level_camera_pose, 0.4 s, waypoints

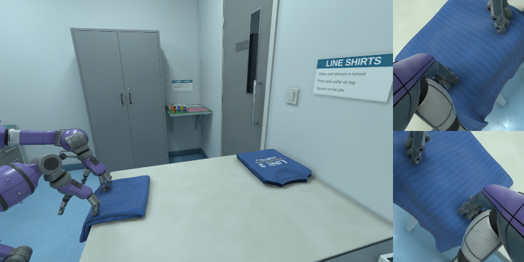R -463 494 590, -24 97 -10, 89 26 39, 94, tips 15 -8 124, 21 101 125, 4 101 125, -13 102 122. L -488 493 755, -25 97 3, -96 -26 11, 94, tips 15 8 124, 21 -101 126, 4 -101 126, -12 -102 121. Base. Camera 1334, -1 30 95, 100 2 0
R384623398476597490589526539094t500500500i500500500m500500500r500500500 L378623439475597503404474511094t500500500i500500500m500500500r500500500 B500500500

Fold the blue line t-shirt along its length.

R384624398476597490589526539094 L378624439474597503404474511094m500500499
